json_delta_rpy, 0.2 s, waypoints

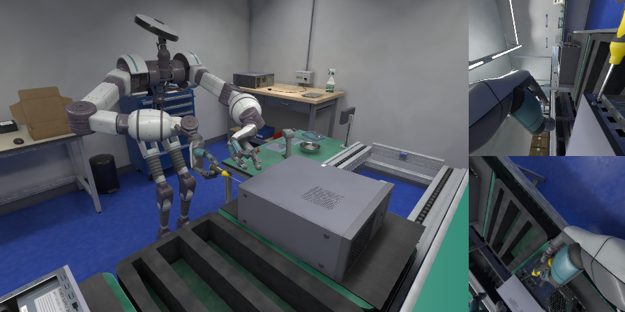R 839 -246 1013, 99 9 -6, -3 -34 -94, 14, tips 21 39 153, 34 73 154, 8 75 154. L 1054 -261 1108, 83 -28 -48, 13 94 -32, 24, tips 21 -27 153, 22 -89 155, 9 -54 93. Base. Camera 1582 -840 1496, -66 63 -41, 69 72 -1

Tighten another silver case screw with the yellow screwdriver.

{"right": {"position": {"x": 0.5, "y": -0.9, "z": 1.5}, "grip": 0.00, "thumb": {"thumb_x": 1.5, "thumb_y": 18.8, "thumb_z": -5.9}, "index": {"index_x": -2.0, "index_y": -10.2, "index_z": -4.0}, "middle": {"middle_x": 0.0, "middle_y": -8.3, "middle_z": -3.6}}, "left": {"position": {"x": 0.3, "y": 0.1, "z": 0.2}, "thumb": {"thumb_x": 0.1, "thumb_y": -0.3, "thumb_z": 0.1}, "index": {"index_x": -0.2, "index_y": 0.1, "index_z": 0.0}, "middle": {"middle_x": -0.1, "middle_y": 0.4, "middle_z": -0.2}}, "base": {"forward": 0.0, "left": 0.2, "turn_left": 0.0}}
